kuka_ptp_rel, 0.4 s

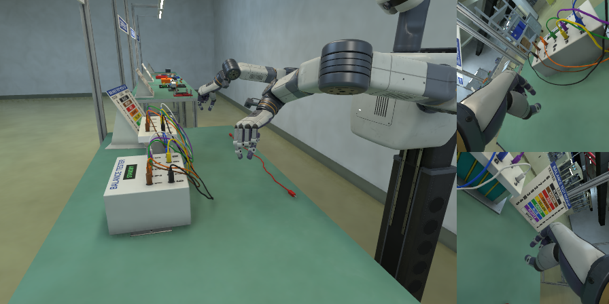R joints 62 80 -54 93 51 -68 25, 560 -593 174, 0 -34 -94, 96 -25 9, 10, tips 15 29 124, 15 65 125, 7 43 74, -10 40 66, -22 39 60. L joints 101 3 -106 97 58 -108 115, 545 1 141, 15 28 -95, -86 -43 -26, 11, tips 15 -28 124, 15 -65 125, 6 -44 74, -10 -40 66, -22 -39 59. Torso joints 690. Camera 780 760 421, -22 -92 -33, -97 24 0

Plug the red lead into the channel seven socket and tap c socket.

R: PTP_REL {A1 -9.34, A2 15.95, A3 -8.99, A4 11.64, A5 -10.17, A6 15.37, A7 2.14}
R: GRIP(10.3)
L: PTP_REL {A1 -0.91, A2 -5.41, A3 -2.64, A4 6.63, A5 6.91, A6 -6.06, A7 -8.04}
SET_torso({t1 -1.7})
